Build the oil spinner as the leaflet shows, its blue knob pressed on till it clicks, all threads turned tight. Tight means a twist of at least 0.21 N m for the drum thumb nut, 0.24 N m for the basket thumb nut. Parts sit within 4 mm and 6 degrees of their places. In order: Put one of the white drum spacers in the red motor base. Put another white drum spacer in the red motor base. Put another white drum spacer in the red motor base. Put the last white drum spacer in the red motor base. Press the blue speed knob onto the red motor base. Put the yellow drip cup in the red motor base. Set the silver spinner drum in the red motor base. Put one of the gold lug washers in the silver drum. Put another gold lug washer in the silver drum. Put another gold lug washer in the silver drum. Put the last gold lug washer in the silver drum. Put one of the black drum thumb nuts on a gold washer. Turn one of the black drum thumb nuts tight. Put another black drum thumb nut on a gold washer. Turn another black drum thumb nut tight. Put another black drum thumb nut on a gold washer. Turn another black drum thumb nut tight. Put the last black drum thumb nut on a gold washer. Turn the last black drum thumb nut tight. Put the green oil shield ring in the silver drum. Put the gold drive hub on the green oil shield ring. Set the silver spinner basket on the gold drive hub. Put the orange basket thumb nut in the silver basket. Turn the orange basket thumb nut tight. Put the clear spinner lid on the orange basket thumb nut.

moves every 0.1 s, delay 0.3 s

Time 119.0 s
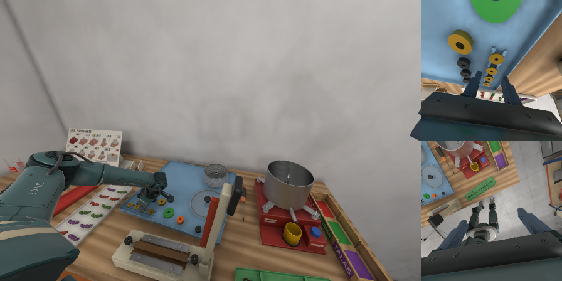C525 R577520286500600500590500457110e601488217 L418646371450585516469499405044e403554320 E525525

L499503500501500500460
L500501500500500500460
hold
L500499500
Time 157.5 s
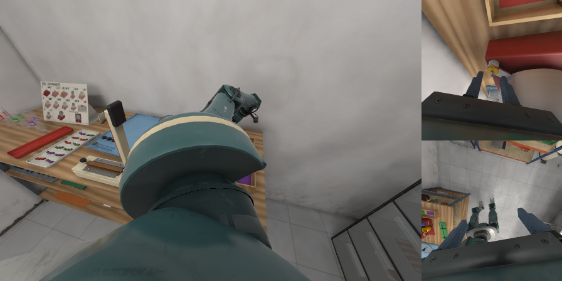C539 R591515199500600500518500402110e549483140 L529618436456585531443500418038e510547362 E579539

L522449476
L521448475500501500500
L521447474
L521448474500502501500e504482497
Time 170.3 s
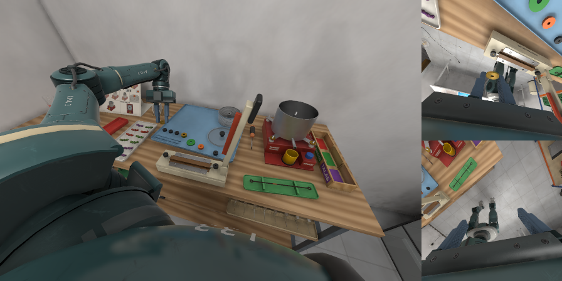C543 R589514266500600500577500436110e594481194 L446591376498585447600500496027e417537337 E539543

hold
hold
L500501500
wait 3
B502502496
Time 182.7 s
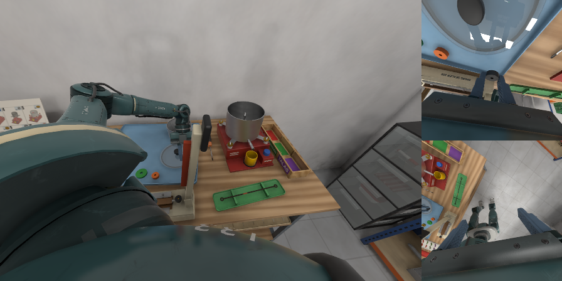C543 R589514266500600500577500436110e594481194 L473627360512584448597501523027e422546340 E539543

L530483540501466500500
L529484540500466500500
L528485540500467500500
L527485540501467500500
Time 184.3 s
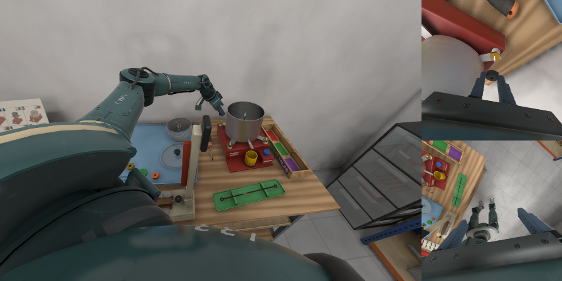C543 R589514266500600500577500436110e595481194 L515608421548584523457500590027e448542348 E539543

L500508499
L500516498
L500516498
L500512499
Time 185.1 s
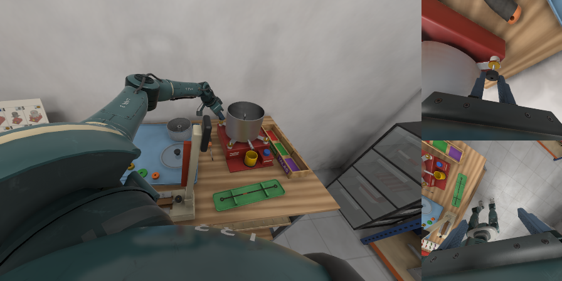C543 R589514266500600500577500436110e595481194 L515615420548585524456500590027e449545348 E539543

hold
L500502500
L500503500500500500510
L500502500500500500504
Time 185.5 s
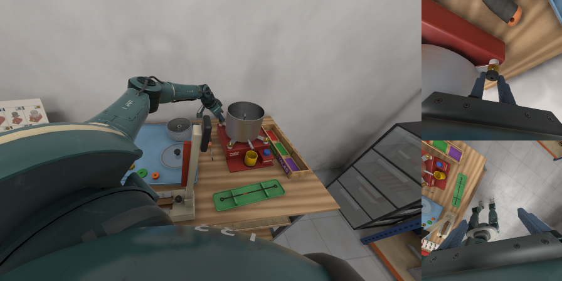C543 R589514266500600500577500436110e595481194 L516617421548585524456500590027e450547348 E539543

hold
hold
L501500500
L505500503
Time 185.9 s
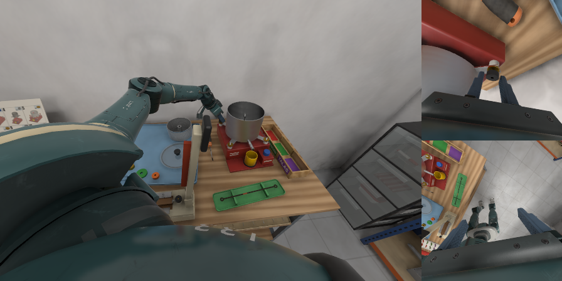C543 R589514266500600500577500436110e595481194 L516618421548585524456500590031e450547348 E539543

L508500507
L507501508
L500501506
L487500498
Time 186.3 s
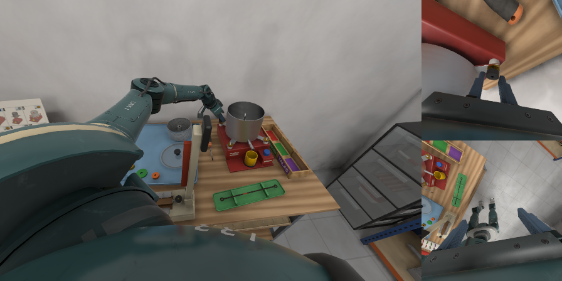C543 R589514266500600500577500436110e595481194 L517618422548585524456500590031e452548348 E539543

L476500490
L481500487
L497500488
L517500497
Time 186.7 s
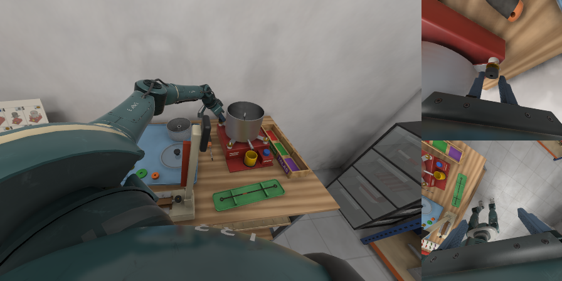C543 R588514266500600500577500436110e594481194 L515618422548585523456501590031e453549348 E539543

L526500508
L519502511
L503503510
L483501503
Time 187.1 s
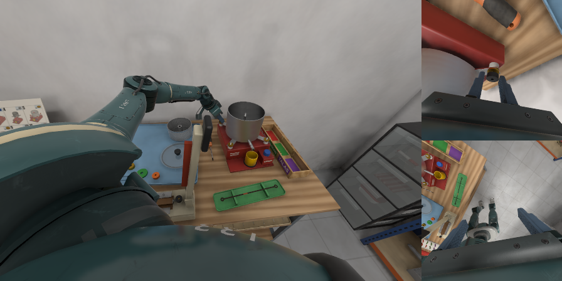C543 R589514266500600500577500436110e595481194 L516617420548584525455499589031e448546348 E539543

L475499491
L481500486
L498500488
L517500498
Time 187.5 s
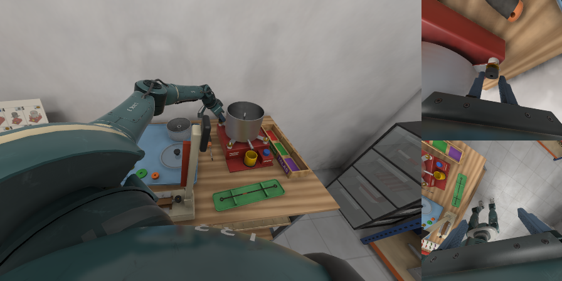C543 R589514266500600500577500436110e594481194 L514618421548585523456500590031e449548348 E539543

L526500508
L518502511
L503502510
L484501502
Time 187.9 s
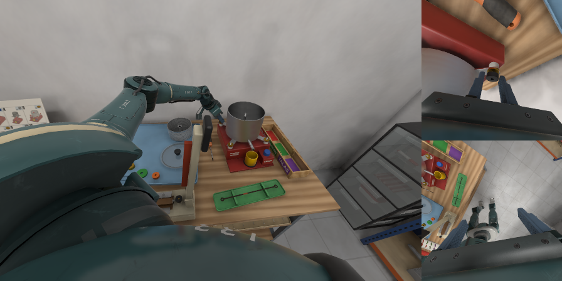C543 R589514266500600500577500436110e595481194 L517618421547585525455499589032e452547348 E539543

L476500491
L481500487
L498500488
L516500497
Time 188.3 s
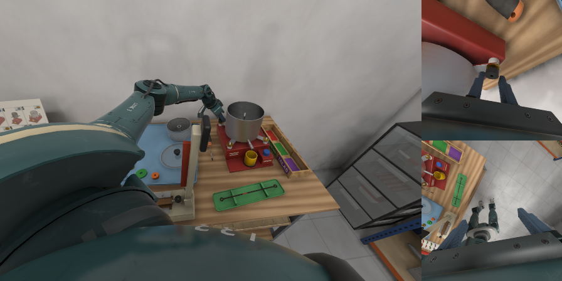C543 R588514266500600500577500436110e594481194 L515618422548585523456501590031e453549348 E539543

L525500508
L518503511
L504503511
L484501503
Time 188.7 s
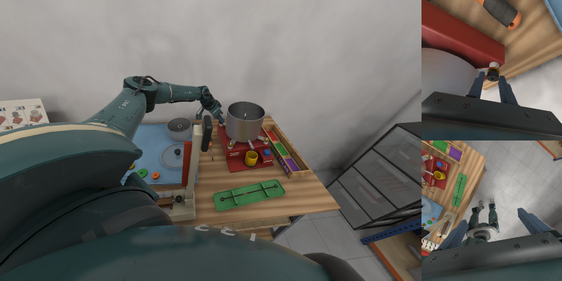C543 R589514266500600500577500436110e595481194 L517618421547584525455499589032e451547348 E539543

L476499490
L481500486
L497500488
L517500497
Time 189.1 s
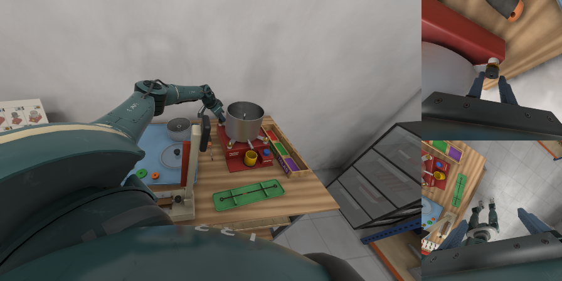C543 R589514266500600500577500436110e594481194 L515618422548585523456501590032e453549348 E539543

L526500508
L519502511
L503502510
L484501502
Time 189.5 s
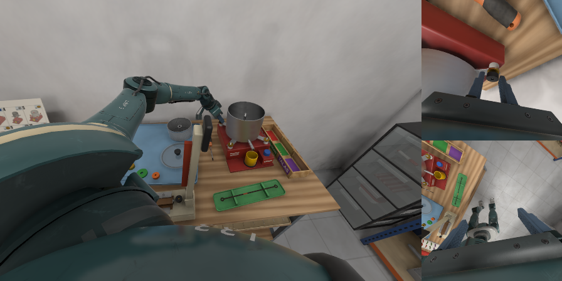C543 R589514266500600500577500436110e595481194 L516618420548584525455499589032e448547348 E539543

L475500491
L481500487
L498500488e488489500
L517501497
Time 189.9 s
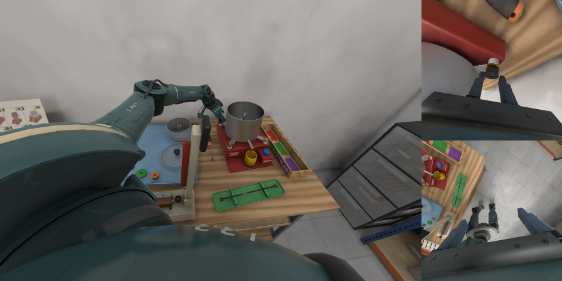C543 R589514266500600500577500436110e594481194 L514618421548585523456500590031e449548348 E539543

L526500508
L519502511
L506502512
L498501509
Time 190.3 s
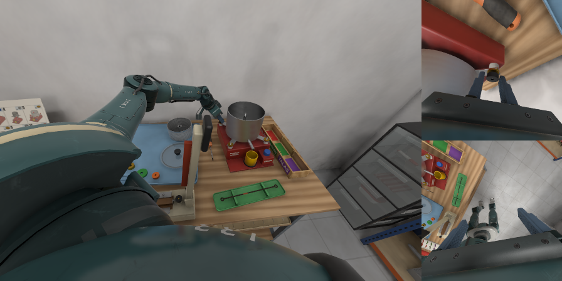C543 R589514266500600500577500436110e595481194 L517618421547584525455499589032e452547348 E539543

hold
hold
L498500501
L496500500
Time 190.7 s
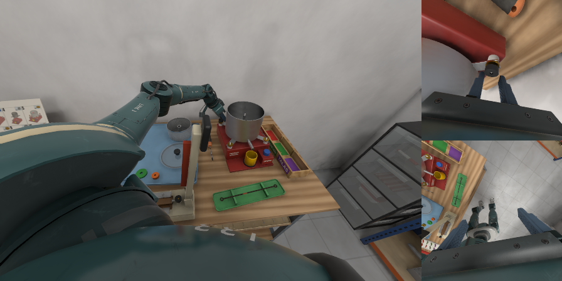C543 R589514266500600500577500436110e594481194 L519618424548585523456500590031e457550348 E539543

L485500495
L474501489
L480501486
L496501488
L517500497
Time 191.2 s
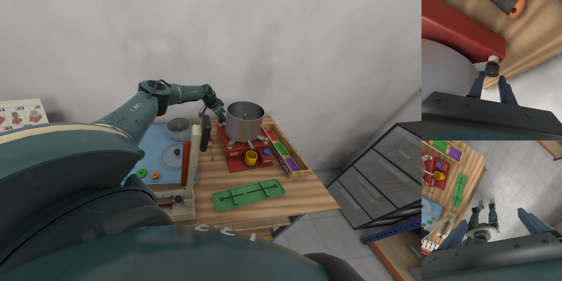C543 R588514266500600500577500436110e594481194 L515618422548584523456501590032e449547348 E539543

L526500508
L519501511
L502502510
L484501503
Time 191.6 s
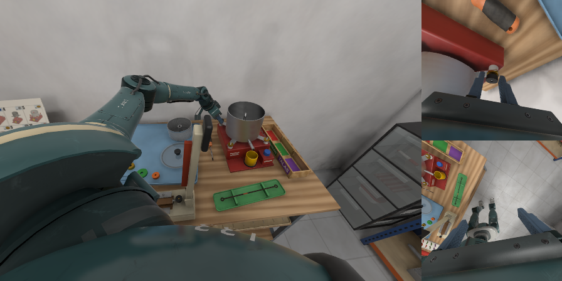C543 R589514266500600500577500436110e595481194 L514618419548584525455500589032e448546348 E539543

L476500491
L481500486
L497500488
L517500497
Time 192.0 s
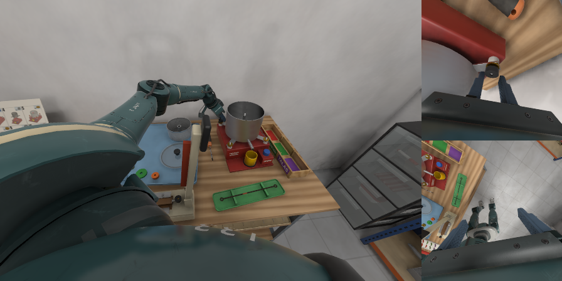C543 R588514266500600500577500436110e594481194 L517618423548584523456501590031e454549348 E539543

L525501508
L519502511
L503503510
L484501503
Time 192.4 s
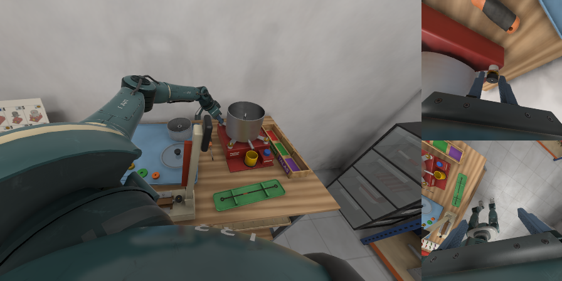C543 R589514266500600500577500436110e595481194 L516618420548584525455499589031e452547348 E539543

L476500491
L481500486
L497500488
L517500498
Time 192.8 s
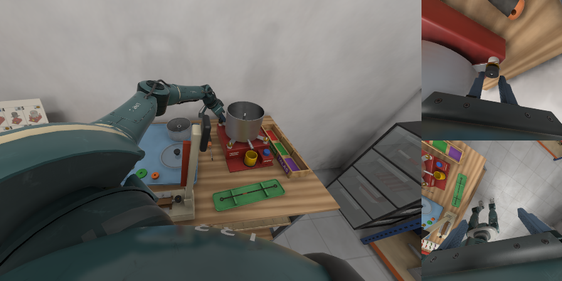C543 R589514266500600500577500436110e594481194 L517619422548585523456501590031e454549348 E539543

L526500508
L518502511
L503502510
L484501502
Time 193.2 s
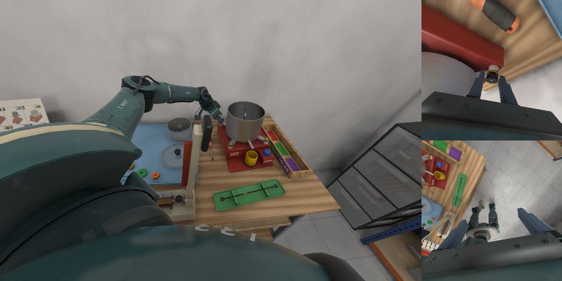C543 R589514266500600500577500436110e595481194 L515618420548584525455499589032e448546348 E539543

L476500491
L481500487
L497500488
L517500497
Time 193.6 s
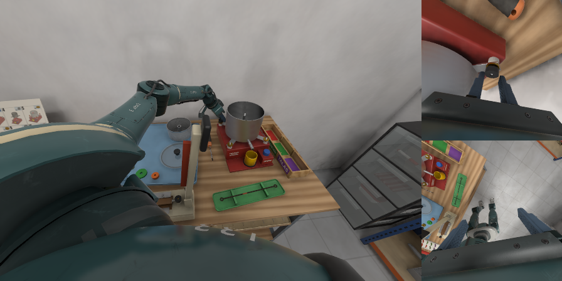C543 R589514266500600500577500436110e594481194 L515619422548585523456501590031e449548348 E539543

L526500508
L520501512
L503503510
L484501502
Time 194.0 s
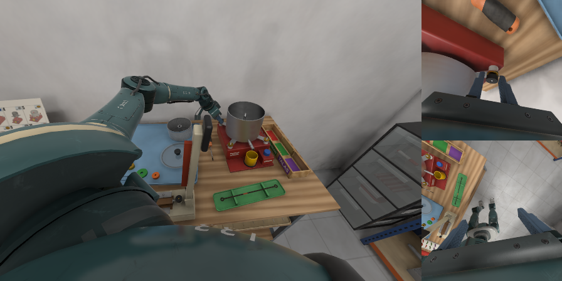C543 R589514266500600500577500436110e595481194 L516618420548584525455499589031e452547348 E539543

L476500491
L482500487
L497500488
L516500497
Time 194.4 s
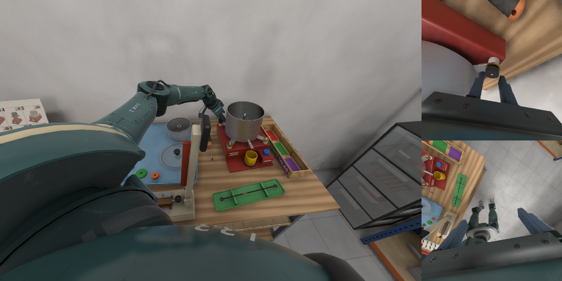C543 R589514266500600500577500436110e594481194 L515619422548585523456501590031e449548348 E539543

L526500508
L519500511
L503500510
L485500502
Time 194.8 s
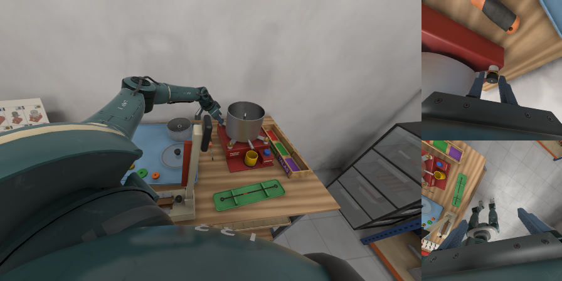C543 R589514266500600500577500436110e595481194 L514619419548584525455500589032e448547348 E539543

L476500492
L482500487
L496500488
L515500497
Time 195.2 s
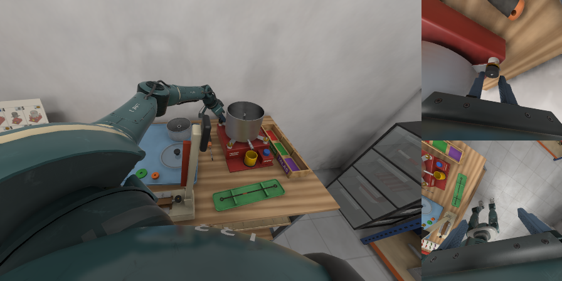C543 R589514266500600500577500436110e594481194 L517619422548585523456500590031e453549348 E539543

L525500507
L515502505
L498504499
L493502497
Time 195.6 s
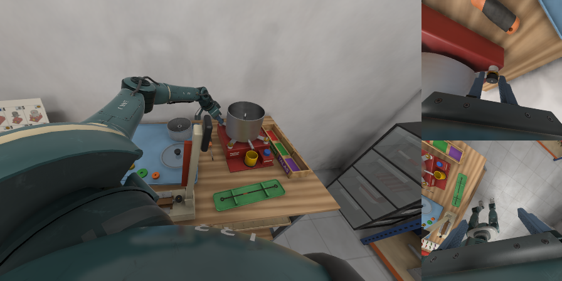C543 R589514266500600501577500436110e595481194 L516618420548584525455499589031e452548348 E539543

hold
hold
hold
L500500500500500500469
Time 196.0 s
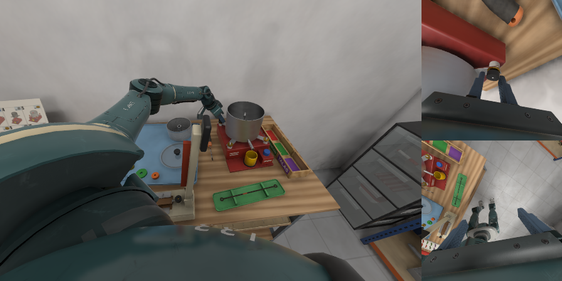C543 R589514266500600500577500436110e595481194 L516619421548585524456500590031e451548348 E539543

hold
hold
hold
L500500499500504500500
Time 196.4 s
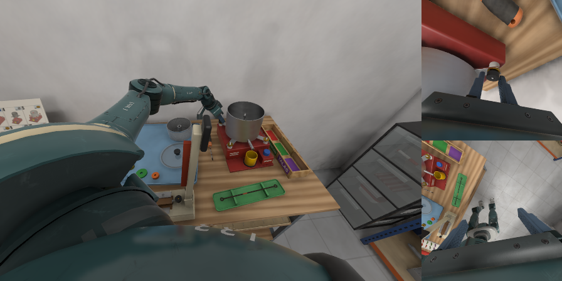C543 R589514266500600500577500436110e595481194 L515619421548584524455500589028e450548348 E539543

L500500499500509500500
L501500498500513500500
L501500499500514500500
L500500499500511500500
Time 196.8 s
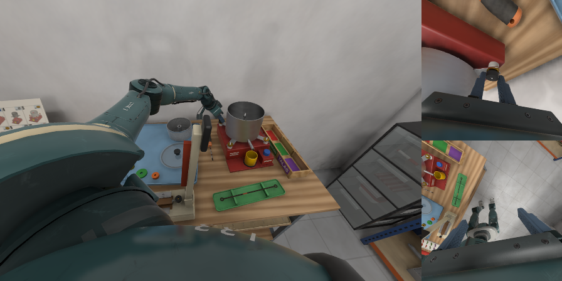C543 R589514266500600500577500436110e595481194 L515619421549584522459500591027e451549348 E539543

L500500499500506500500
hold
hold
L500500499500501500510
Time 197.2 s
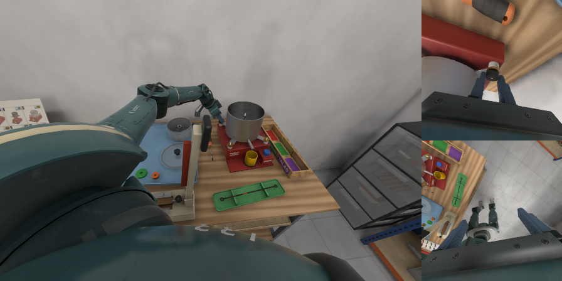C543 R589514266500600500577500436110e594481194 L515619421552584514474500597027e456552348 E539543

L500500499500501500509
hold
hold
L500500500500499500500
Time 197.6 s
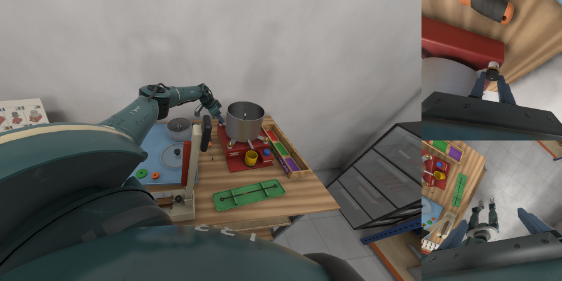C543 R589514266500600500577500436110e595481194 L516619420552584513475500597033e456552348 E539543

L500500501500494500500
L500500501500489500500
L500499500500487500500
L499500500500488500500
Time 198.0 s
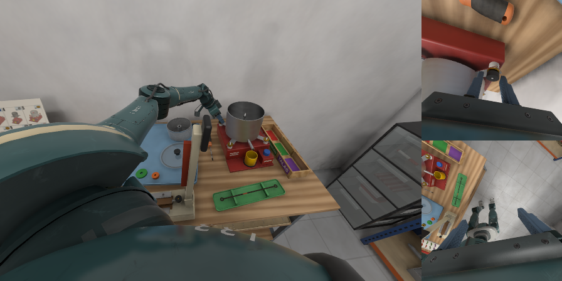C543 R589514266500600500577500436110e595481194 L516619420552585514474500596036e455552348 E539543

L499500501500493500500
hold
hold
L501500500500500500464
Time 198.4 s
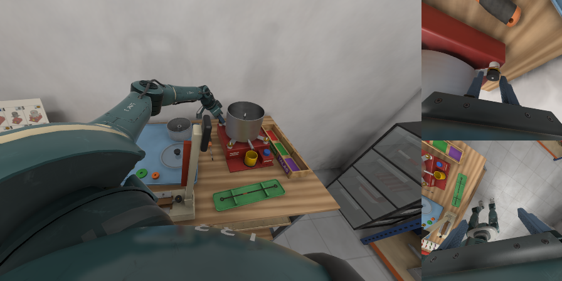C543 R589514266500600500577500436110e595481194 L515619421548585523457500590036e451549348 E539543

hold
hold
L500500499
hold
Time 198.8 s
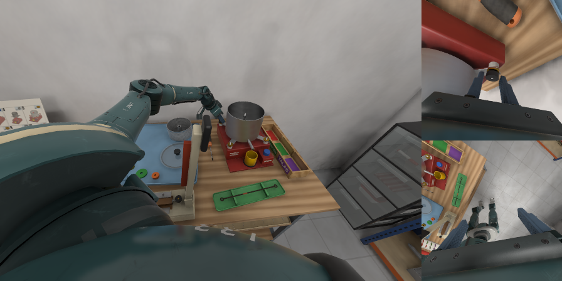C543 R589514266500600500577500436110e595481194 L516619421548584523456500590027e451549348 E539543

L500500499500505500500
L500500499500510500500
L500500498500512500500
L500500498500511500500
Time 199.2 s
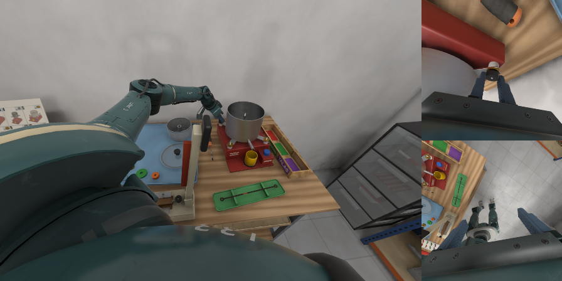C543 R589514266500600500577500436110e595481194 L516619421549584522458500591026e451549348 E539543

L500500498499508500500
hold
hold
hold
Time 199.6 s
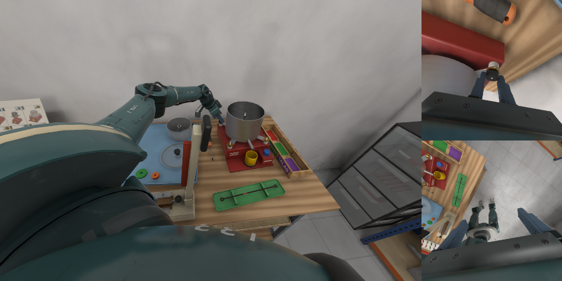C543 R589514266500600500577500436110e595481194 L516619421551584516470500595026e454551348 E539543

L500500499500501500510
hold
hold
hold
L500499500500498500500
